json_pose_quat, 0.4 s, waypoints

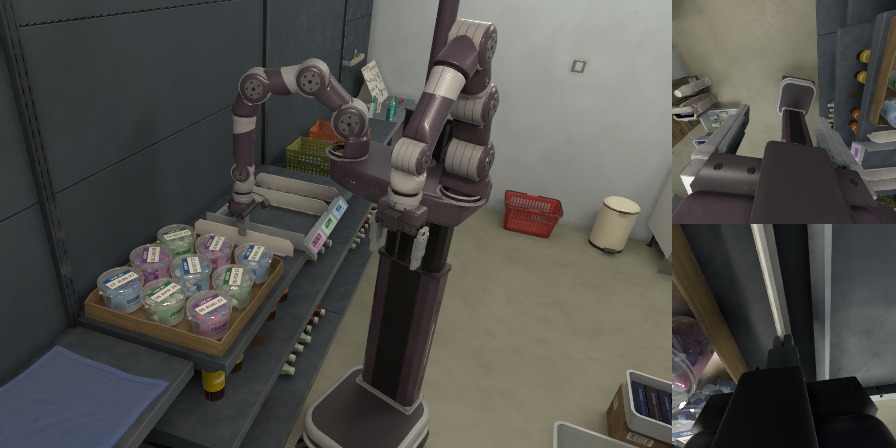R 236 -457 53, 0 0 -100, -93 -36 0, 2. L 398 198 342, 0 0 -100, 0 -100 0, 94. Base. Camera 1216 615 905, -71 -51 -49, -61 78 9
{"right": {"position": [0.236, -0.457, 0.053], "rotation": [0.000, 0.824, -0.566, 0.000], "gripper": 0.002}, "left": {"position": [0.398, 0.198, 0.342], "rotation": [0.000, -1.000, 0.000, 0.001], "gripper": 0.094}, "base": [0.000, 0.000, 0.000]}

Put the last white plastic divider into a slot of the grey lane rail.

{"right": {"position": [0.237, -0.457, 0.069], "rotation": [0.000, 0.824, -0.566, -0.001], "gripper": 0.000}, "left": {"position": [0.399, 0.197, 0.342]}}
